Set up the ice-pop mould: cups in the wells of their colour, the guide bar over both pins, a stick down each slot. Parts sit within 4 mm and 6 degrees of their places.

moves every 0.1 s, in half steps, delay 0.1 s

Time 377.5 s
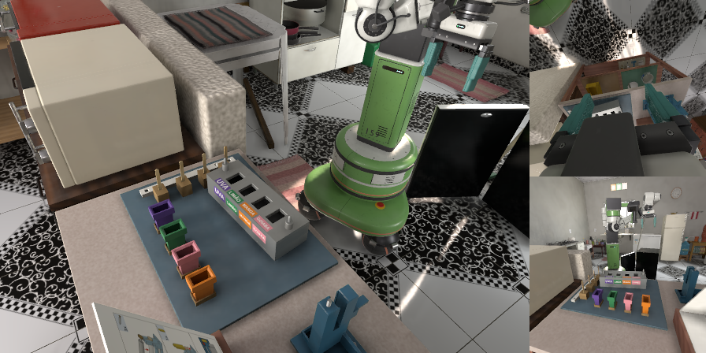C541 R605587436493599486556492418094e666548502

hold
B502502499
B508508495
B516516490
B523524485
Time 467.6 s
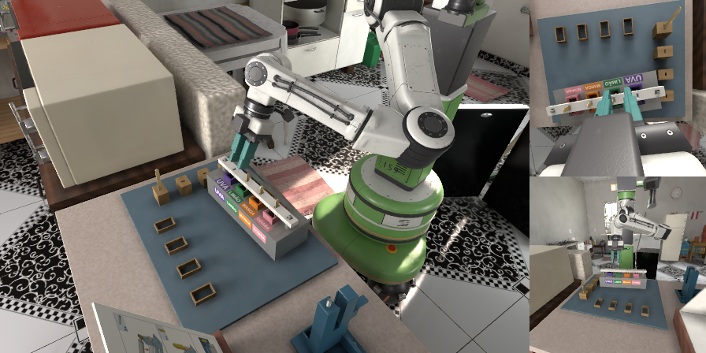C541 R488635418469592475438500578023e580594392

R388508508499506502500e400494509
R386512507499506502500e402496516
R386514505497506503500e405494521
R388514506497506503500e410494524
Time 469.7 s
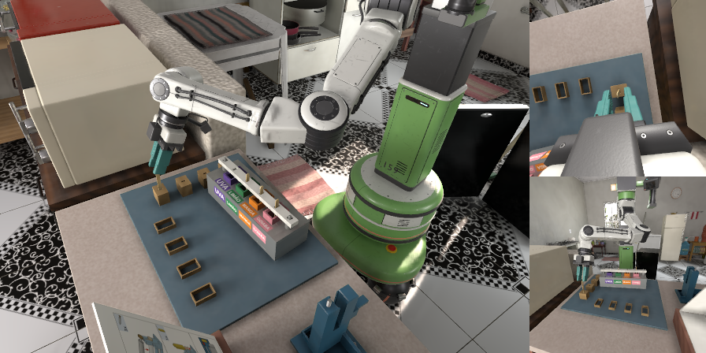C541 R437648424465591477446500584023e534595405

R500506500500500500494
hold
R500498500500500500496
hold
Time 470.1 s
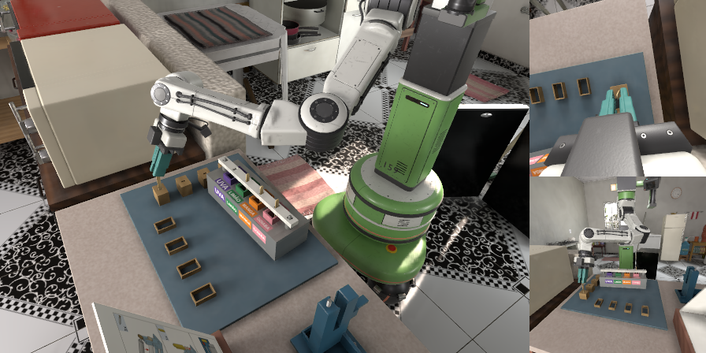C541 R437651424465590476446501584011e534596405

R502498501500500500497
hold
hold
R500492500
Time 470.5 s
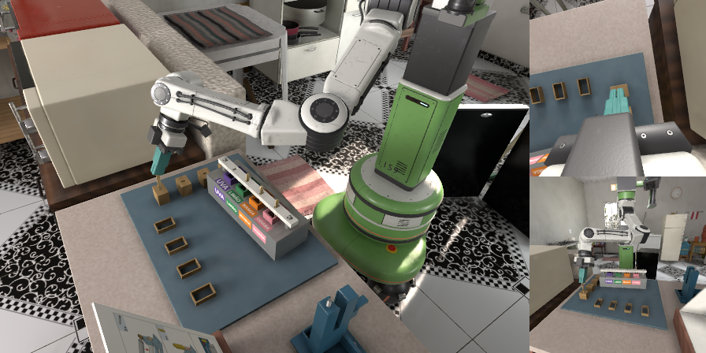C541 R437650424464590476446500584001e534596405

R500482500e497486495
R501464502e496476491
R501452502
R500440500
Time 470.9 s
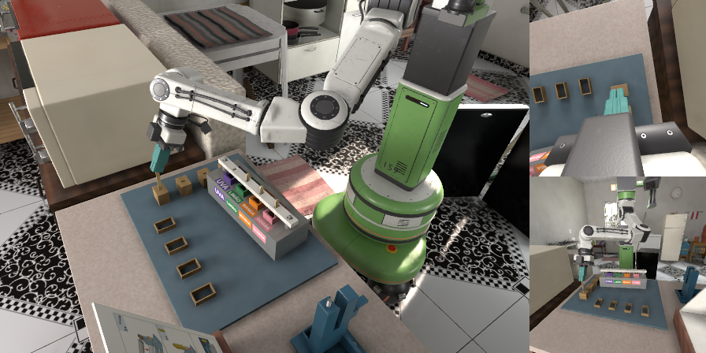C541 R437647424464590476446501584001e534593404

R508436502
R542438506500496500500
R580448510502494499500e547484468
R601452510502492499500e562488464
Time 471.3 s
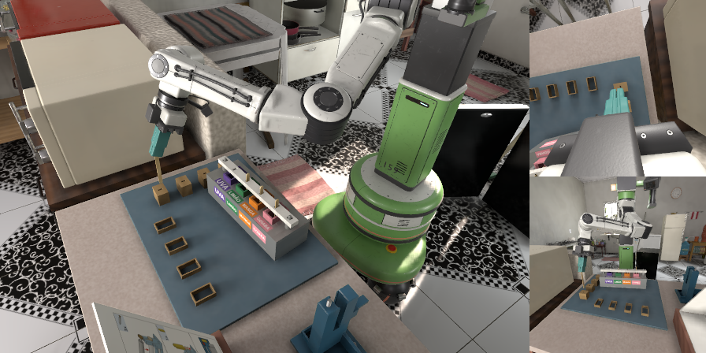C541 R441634425465590476445500583001e535589401

R609456510501492498500e566490467
R611460513501492498500e564492472
R611466513501494498500
R609474512501494498500e566496479
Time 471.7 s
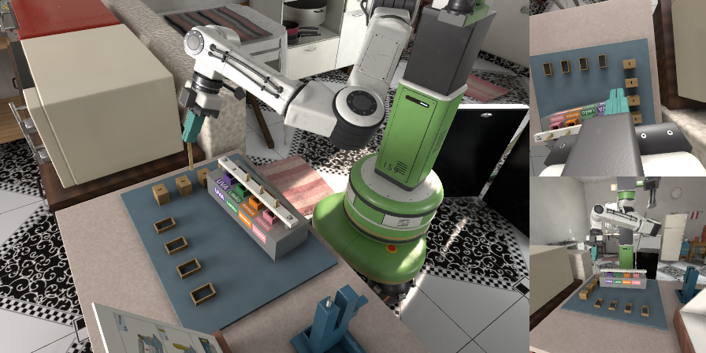C541 R462625427466591475440500580001e548586394

R603484511501494498500e565474475
R576498509501494498500e549474481
R550506506e531492492
R524508503e515504500
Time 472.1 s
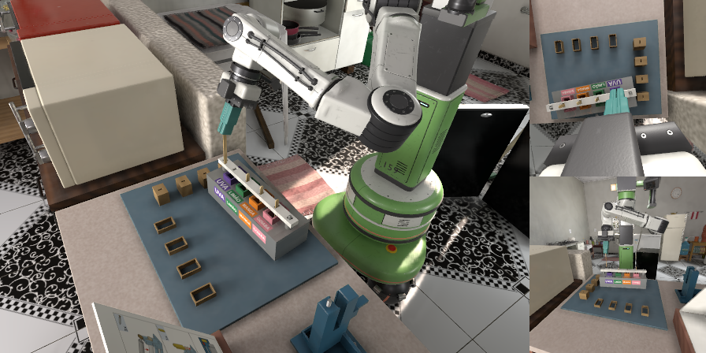C541 R483621429468591474437500578001e561583390

R508504500501498498500e504502499
hold
hold
hold
